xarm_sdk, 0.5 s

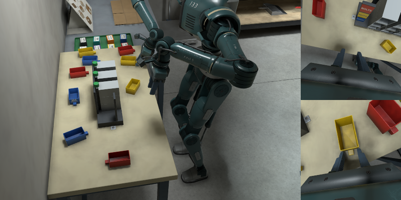R 359 -120 897, 48 -13 -87, -25 -97 0, 39. L 368 350 1080, 25 0 -97, -1 -100 -1, 36. Base. Camera 545 1293 1875, -13 -73 -67, -98 18 0
right.set_servo_cartesian([358.9, -119.7, 897.0, 179.8, -29.6, -14.6])
right.set_gripper_position(299)
left.set_servo_cartesian([367.6, 350.0, 1079.6, -179.6, -14.6, -0.6])
left.set_gripper_position(281)
base.move(0.0, 0.0, 0.0)

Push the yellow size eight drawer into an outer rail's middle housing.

right.set_servo_cartesian([358.9, -119.8, 897.0, 180.4, -29.6, -14.9])
right.set_gripper_position(51)
left.set_servo_cartesian([367.5, 350.1, 1079.6, -179.6, -14.6, -0.6])
base.move(0.0, 0.3, 0.0)
